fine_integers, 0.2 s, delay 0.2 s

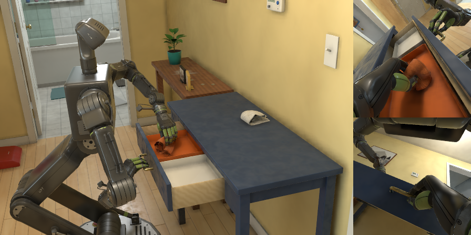R 202 -45 49, 82 56 -10, 9 5 99, 0, tips 16 41 124, 22 55 127, 4 48 124, -13 47 121, -28 49 109. L 318 146 51, 3 -15 -99, -28 95 -15, 8, tips 25 -49 119, 19 -75 125, 3 -69 124, -12 -64 121, -28 -68 110. Base. Camera 215 -1624 896, 9 92 -38, 99 -11 -5
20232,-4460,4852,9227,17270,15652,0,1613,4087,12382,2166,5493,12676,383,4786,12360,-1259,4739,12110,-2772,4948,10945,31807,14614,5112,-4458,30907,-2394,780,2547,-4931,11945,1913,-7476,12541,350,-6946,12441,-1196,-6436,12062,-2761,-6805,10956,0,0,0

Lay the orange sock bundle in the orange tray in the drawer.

19831,-4573,4972,9241,17258,15727,49,2122,8090,9981,1762,2144,10796,395,4691,12315,-1259,4732,12111,-2627,4690,10798,31544,15361,3903,-4415,30827,-2289,6289,1530,117,12473,2116,-9604,12560,362,-9215,12590,-1225,-9283,12229,-2771,-9508,10689,1,2,1
